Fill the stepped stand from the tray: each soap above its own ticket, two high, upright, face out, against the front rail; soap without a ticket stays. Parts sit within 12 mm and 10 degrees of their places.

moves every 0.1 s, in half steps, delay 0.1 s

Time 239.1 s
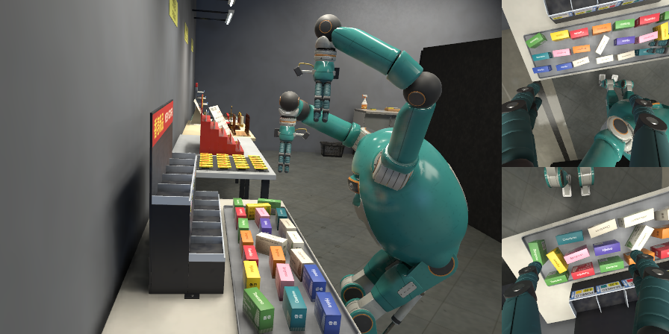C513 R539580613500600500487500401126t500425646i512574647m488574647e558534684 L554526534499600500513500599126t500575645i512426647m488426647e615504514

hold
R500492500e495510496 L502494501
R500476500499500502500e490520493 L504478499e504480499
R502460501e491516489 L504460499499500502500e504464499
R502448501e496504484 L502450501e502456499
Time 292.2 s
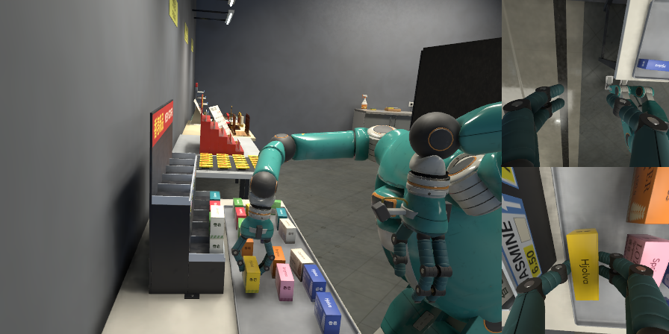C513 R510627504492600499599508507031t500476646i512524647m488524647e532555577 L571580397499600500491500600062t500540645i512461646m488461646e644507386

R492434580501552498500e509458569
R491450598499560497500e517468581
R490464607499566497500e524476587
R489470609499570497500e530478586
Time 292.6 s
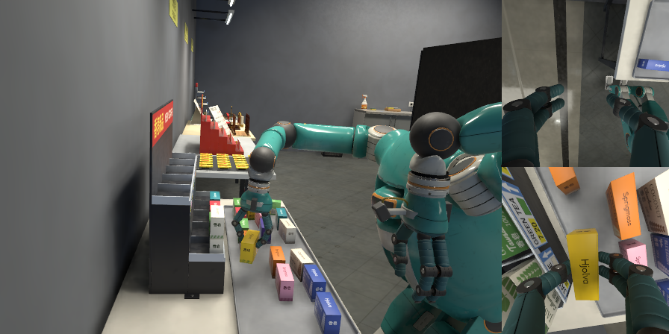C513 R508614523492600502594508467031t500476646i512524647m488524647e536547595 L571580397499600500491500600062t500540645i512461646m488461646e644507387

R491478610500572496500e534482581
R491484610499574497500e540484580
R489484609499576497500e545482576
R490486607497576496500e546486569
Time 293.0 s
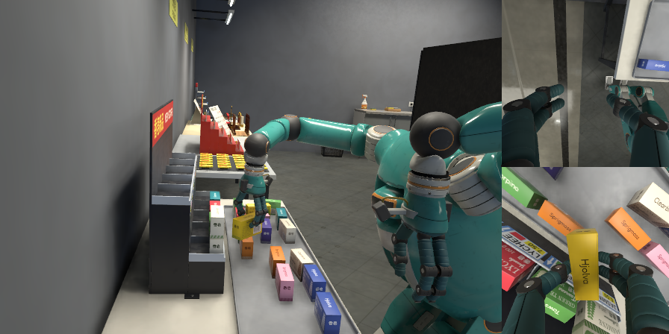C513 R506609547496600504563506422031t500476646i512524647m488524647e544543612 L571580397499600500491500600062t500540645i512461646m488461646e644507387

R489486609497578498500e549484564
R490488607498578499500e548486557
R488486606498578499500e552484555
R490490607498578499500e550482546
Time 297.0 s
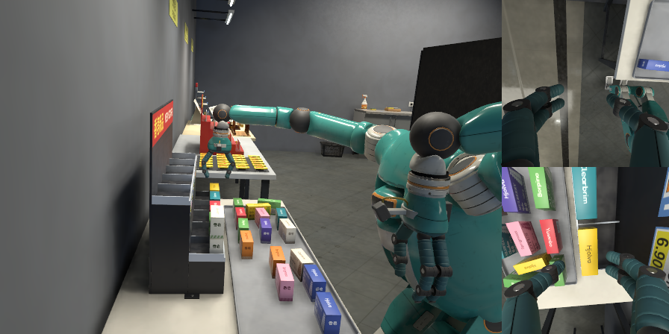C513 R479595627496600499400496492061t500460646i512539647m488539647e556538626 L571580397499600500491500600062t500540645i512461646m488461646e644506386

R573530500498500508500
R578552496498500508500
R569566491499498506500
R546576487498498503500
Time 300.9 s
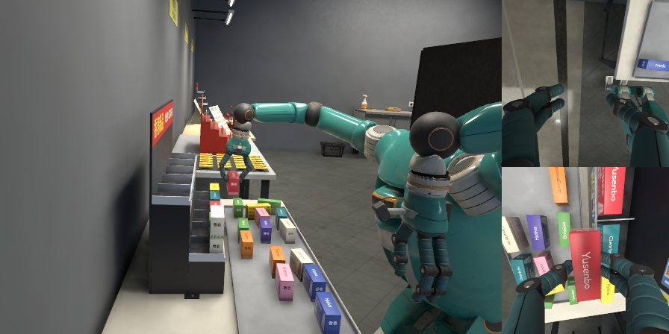C513 R491591595489599499401489490031t500476645i512525647m488525647e563534631 L571580397499600500491500600062t500540645i512461646m488461646e644506386

R464480409
R462490409
R461500414
R468510431
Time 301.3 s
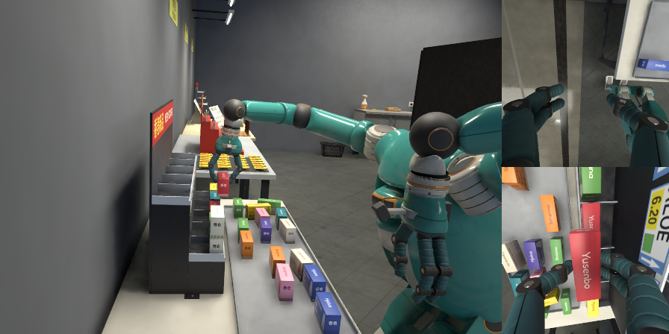C513 R483588576489599499401489490031t500476645i512525647m488525647e550536618 L571580397499600500491500600062t500540645i512461646m488461646e644506386

R476516450
R487512474
hold
hold
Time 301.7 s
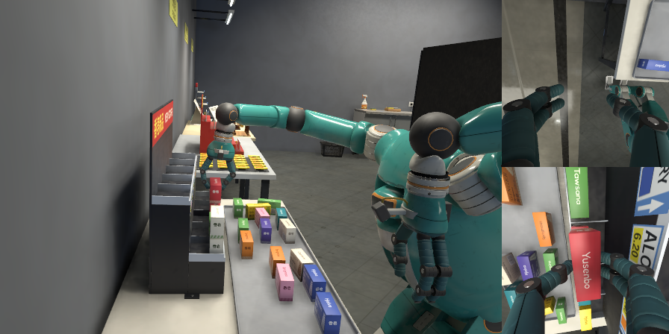C513 R479591569489599499401489490031t500476645i512525647m488525647e546537613 L571580397499600500491500600062t500540645i512461646m488461646e644506386

hold
R500510500498502499500t500508498i500493498e500496500
R501518498497504498500t500507498i500494498m500494498
R502520501t500506498
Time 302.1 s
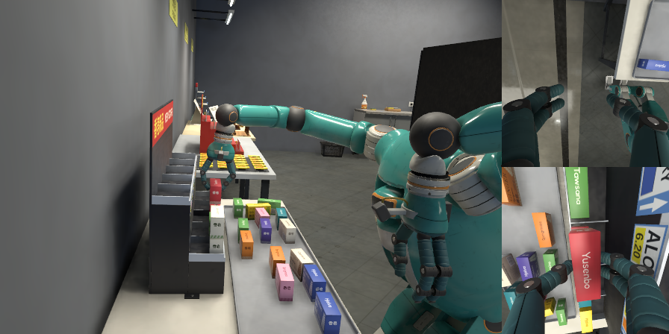C513 R479593569490599498401490492032t500476646i512524647m488525647e546537613 L571580397499600500491500600062t500540645i512461646m488461646e644507387

R502520501498500499500i500495499m500495499
R503516499m500496499
R503510499i500496499
Rt500506499
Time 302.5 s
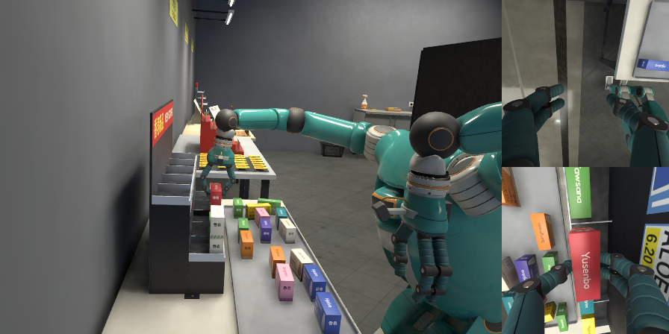C513 R480596569490599497401490492032t500475645i512524647m488525647e546539614 L571580397499600500491500600062t500540645i512461646m488461646e644507387

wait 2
Rt500503499i500498499m500498499
R500498500t500500499i500499500m500499500
Rt500498500i500501500m500501500
R500494500t500497500i500503500m500503500
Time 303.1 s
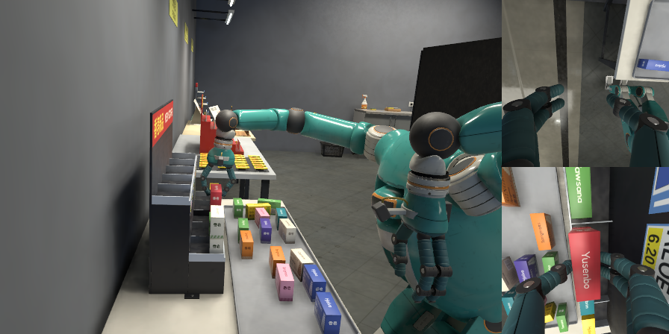C513 R480596569490600498401490492034t500474646i512525647m488525647e546539614 L571580397499600500491500600062t500540645i512461646m488461646e644507387

R500478500t500497500i500504500m500504500
R500460500t500492500i500508500m500508500
R503442502t500488500i500512500m500512500
R511434504t500489500
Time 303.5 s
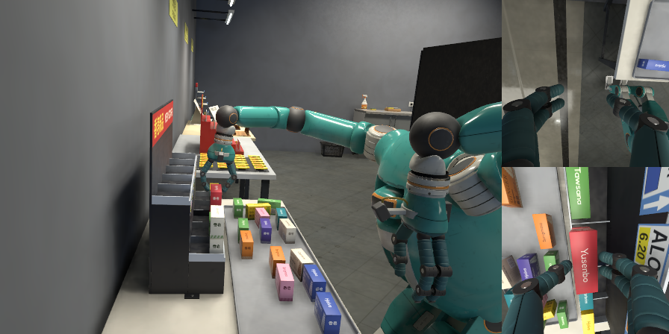C513 R480590569490599497401490492044t500469646i512530647m488530647e546536613 L571580397499600500491500600062t500540645i512461646m488461646e644507387

R531452515
R552482525
R571514533500498500500
R581536536500496500500e559496566
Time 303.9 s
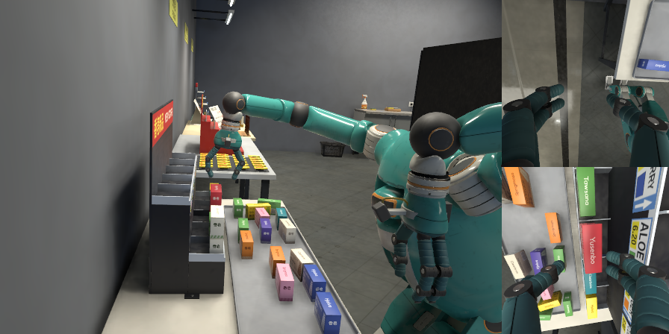C513 R488582572490599497401490492061t500460646i512539647m488539647e554533622 L571580397499600500491500600062t500540645i512461646m488461646e644507387

R584548538501494498500e566496562
R584550538501494498500
R582554537501496498500
R581554536500496500500
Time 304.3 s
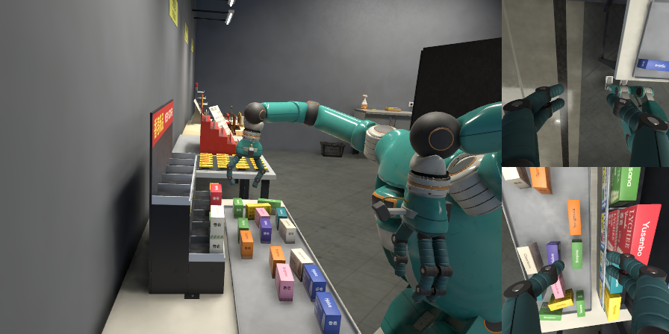C513 R507593581490599498401490488062t500460646i512539647m488539647e568533634 L571580397499600500491500600062t500540645i512461646m488461646e644506386

R582554535500496500500
R582554535500496500500
R580556534501496498500
R581556532501496498500
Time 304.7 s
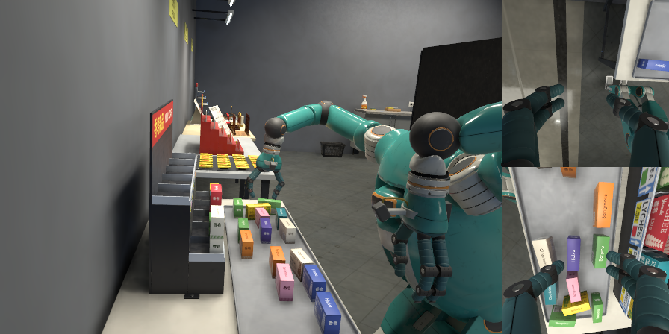C513 R525605588489599498402489485062t500460646i512539647m488539647e583531642 L571580397499600500491500600062t500540645i512461646m488461646e644506386

R579556531500496500500
R576554532
R562546528
R545534523
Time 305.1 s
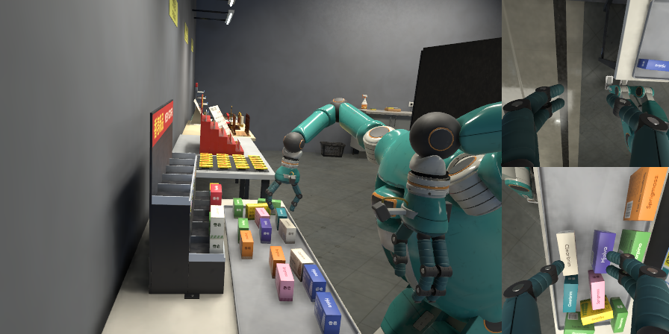C513 R541617595489599498402489482062t500460646i512539647m488539647e596528645 L571580397499600500491500600062t500540645i512461646m488461646e644506386

R523518513
R507506504
hold
hold
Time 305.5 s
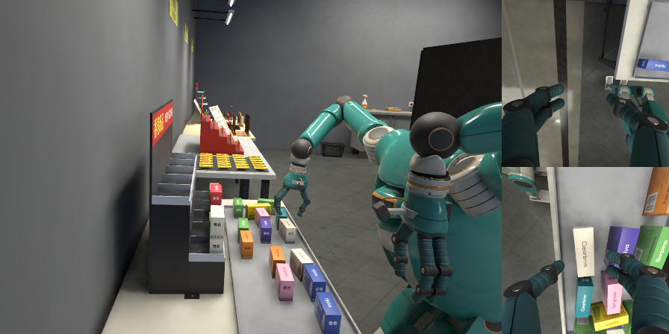C513 R546620597489599498402489482062t500460646i512539647m488539647e598527645 L571580397499600500491500600062t500540645i512461646m488461646e644506386

R498516499t500505500i500495500m500495500
R497532498
R496544500t500505500i500495500m500495500
R497548501t500505500i500495500m500495500
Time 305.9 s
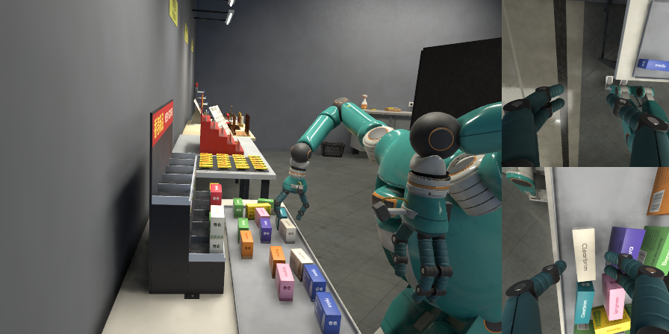C513 R545626597490599498402489482053t500464646i512535647m488535647e595529645 L571580397499600500491500600062t500540645i512461646m488461646e644506386

R500542500t500505500i500495500m500495500
R501530498t500505500i500495500m500495500
R500520500t500506500i500495500m500495500
R500512500t500506500i500495500m500495500
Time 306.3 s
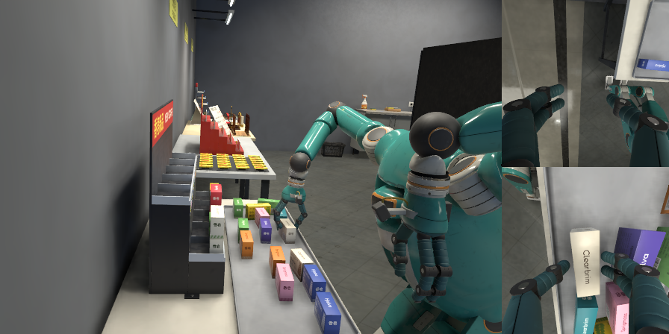C513 R545633597490599498402489482043t500470646i512530647m488530647e591533645 L571580397499600500491500600062t500540645i512461646m488461646e644506386

Rt500506500i500494500m500495500
Rt500506500i500494500m500495500
Rt500506500i500494500m500495500
Rt500502500i500499500m500499500
Rt500505498i500496499m500497499
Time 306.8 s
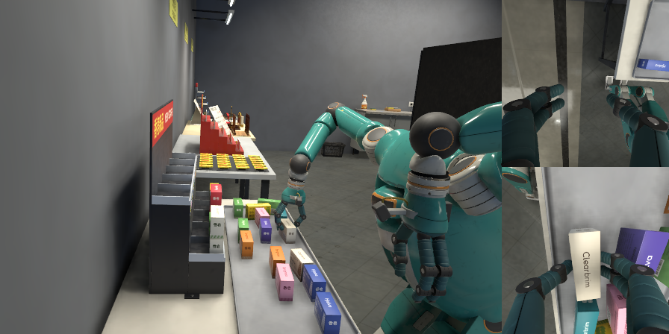C513 R545634597490599498402489482033t500475646i512525647m488526647e591533645 L571580397499600500491500600062t500540645i512461646m488461646e644506386

Rt500508497i500494498m500494498
R500496500t500510497i500492498m500493498
R500476500t500509497i500492498
R497452501t500510497i500492498m500493498
R488428505
R474412509
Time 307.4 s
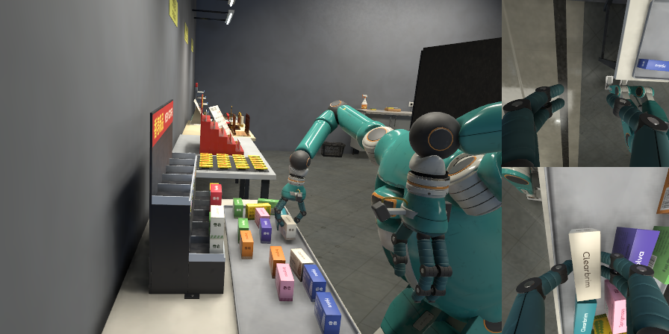C513 R545627597489599498402489482032t500476646i512525647m488525647e595529645 L571580397499600500491500600062t500540645i512461646m488461646e644506386

R459412516501500498500
R444420521
R432430523500502500500
R426436525500504500500
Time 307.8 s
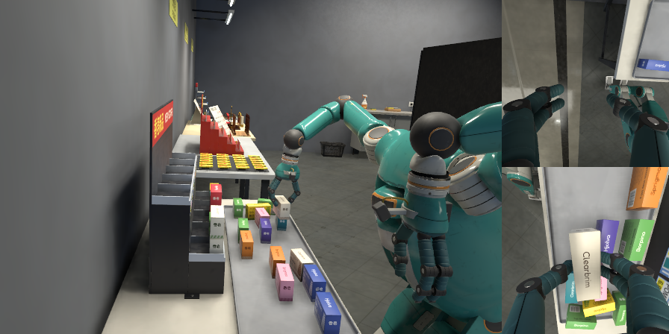C513 R535608601490599498402490483031t500476646i512525647m488525646e596526644 L571580397499600500491500600062t500540645i512461646m488461646e644506386

R424438528500504500500
R423438530500504500500
R425438531500506500500
R426436534e458502485
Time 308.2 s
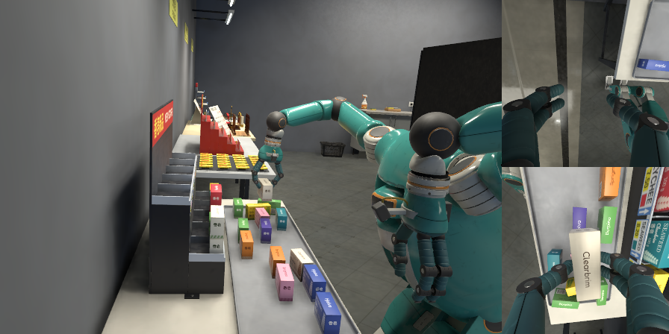C513 R519595607491600498401490486031t500476646i512525647m488525646e588529643 L571580397499600500491500600062t500540645i512461646m488461646e644506386

R428434535502504501500e454500483
R429430536502506501500
R433434538
R433434538502504501500
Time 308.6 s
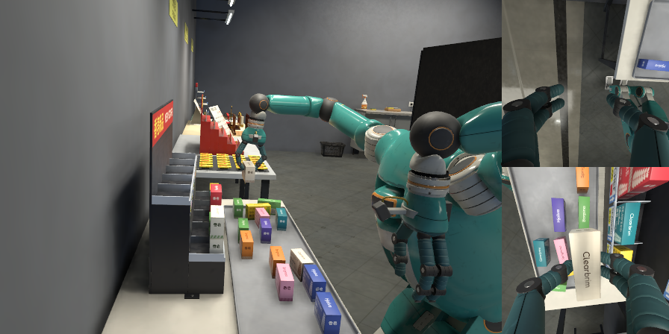C513 R503580615491600498401491490031t500476646i512525647m488525646e578529639 L571580397499600500491500600062t500540645i512461646m488461646e644506386

R434430536
R437434534
R446444527
R460458519
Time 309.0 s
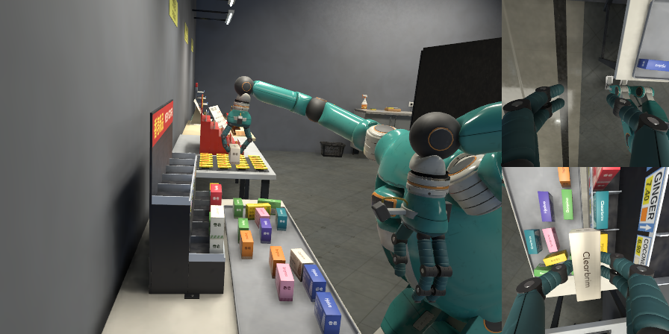C513 R490566623491600498401491491031t500476646i512525647m488525646e565529631 L571580397499600500491500600062t500540645i512461646m488461646e644506386

R479478509
R494492503
hold
hold
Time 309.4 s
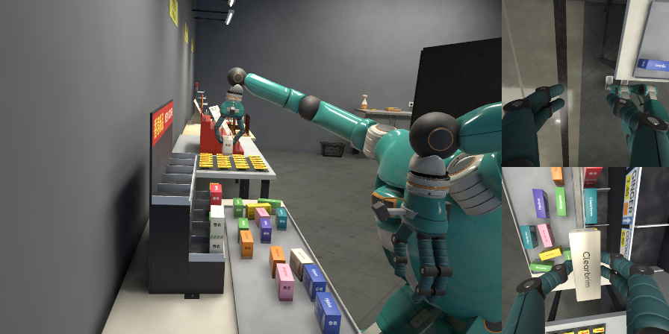C513 R486562625491600499401491491031t500476646i512525647m488525646e561528628 L571580397499600500491500600062t500540645i512461646m488461646e644506386

B501500500
B509498500
B524495500
B539493500
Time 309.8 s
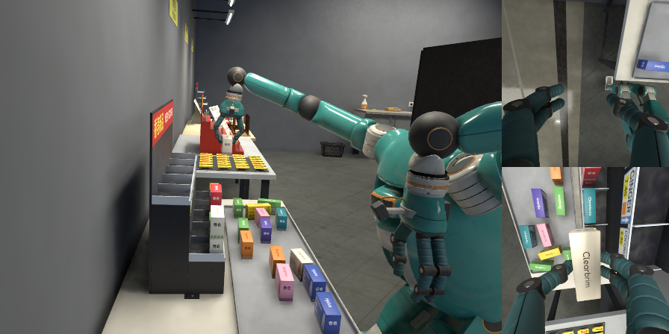C513 R483561625490599499401490491031t500476646i512525647m488525646e557528629 L568579397499600500491500600062t500540645i512461646m488461646e640506387

L488502500499500497500 B548492500
B549491500
B543492500
B531494500
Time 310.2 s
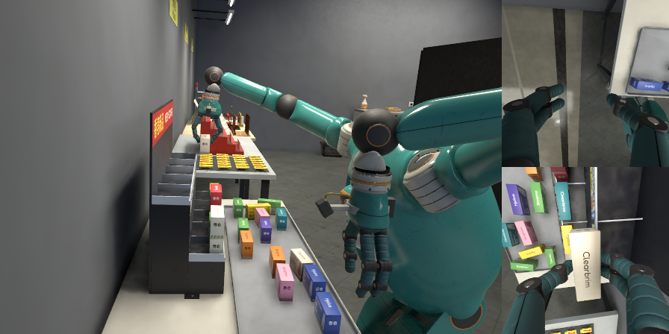C513 R460562627491600499401491491031t500476646i512525647m488525646e536528630 L545580399500600500491500600062t500540645i512461646m488461646e619506389

B515497500
hold
hold
L504500500
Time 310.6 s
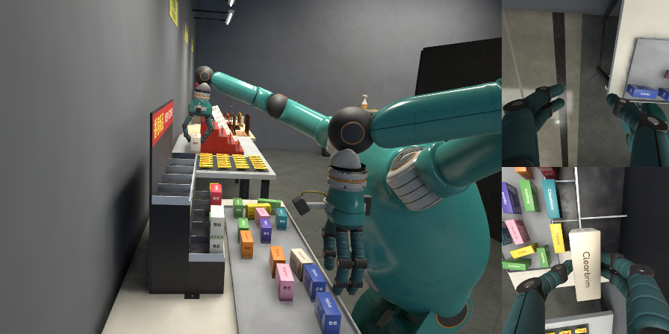C513 R457561627490600499401490491031t500476646i512525647m488525646e533528631 L543579399500600500491500600062t500540645i512461646m488461646e615506389

hold
hold
hold
R503498499
